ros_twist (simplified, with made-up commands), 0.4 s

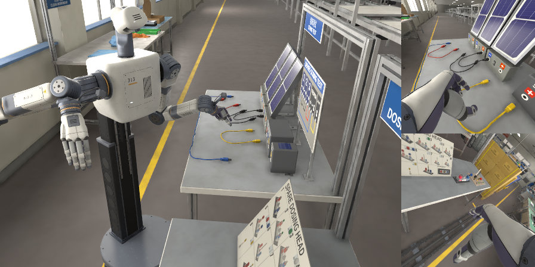R 364 -422 325, 0 0 -100, 91 -42 0, 96, tips 15 -12 123, 21 106 124, 4 106 125, -13 107 122, -28 104 102. L 266 491 103, 50 37 -79, 58 -81 -1, 26, tips 15 -19 124, 15 -75 126, 6 -43 74, -10 -40 66, -21 -39 59. Base. Camera 1236 -849 863, -59 67 -45, 75 66 0

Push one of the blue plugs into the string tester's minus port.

right_twist: {linear: {x: 0.000, y: 0.000, z: 0.000}, angular: {x: 0.00, y: 0.00, z: 0.00}}
right_gripper: {position: 0.096}
right_thumb: {thumb_x: 0.000, thumb_y: 0.000, thumb_z: 0.000}
right_index: {index_x: 0.000, index_y: 0.000, index_z: 0.000}
right_middle: {middle_x: 0.000, middle_y: 0.000, middle_z: 0.000}
right_ring: {ring_x: 0.000, ring_y: 0.000, ring_z: 0.000}
right_little: {little_x: 0.000, little_y: 0.000, little_z: 0.000}
left_twist: {linear: {x: 0.009, y: -0.015, z: -0.001}, angular: {x: -0.02, y: -0.01, z: -0.01}}
left_gripper: {position: 0.026}
left_thumb: {thumb_x: 0.000, thumb_y: 0.000, thumb_z: 0.000}
left_index: {index_x: 0.000, index_y: 0.000, index_z: 0.000}
left_middle: {middle_x: 0.000, middle_y: 0.000, middle_z: 0.000}
left_ring: {ring_x: 0.000, ring_y: 0.000, ring_z: 0.000}
left_little: {little_x: 0.000, little_y: 0.000, little_z: 0.000}
cmd_vel: {linear: {x: 0.000, y: 0.000}, angular: {z: 0.000}}
